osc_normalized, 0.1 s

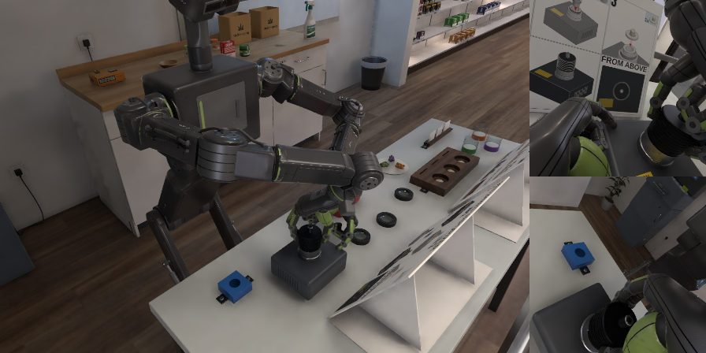R 455 -41 123, 0 0 -100, -89 -46 0, 46, tips 14 16 124, 25 77 125, 6 76 125, -10 41 57, -22 41 52. L 459 21 75, 0 -85 -52, -100 1 -1, 54, tips 14 4 116, 15 -88 122, 6 -43 74, -10 -40 66, -21 -39 60. Base. Camera 870 -567 734, -61 57 -55, 70 72 -3

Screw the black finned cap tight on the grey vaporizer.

[0.001, 0.002, -0.002, -0.002, 0.000, -0.359, 0.36, 0.000, 0.017, -0.007, 0.000, -0.007, 0.000, 0.000, 0.000, 0.000, -0.006, 0.007, -0.006, 0.000, 0.000, 0.000, 0.000, 0.000, 0.000, 0.000, 0.000, 0.000, -0.13, 0.018, 0.001, 0.000, 0.000, 0.000, 0.000, 0.000, 0.000, 0.000, 0.000, 0.000, 0.000, 0.000, 0.000, 0.000, 0.000, 0.000, 0.000]
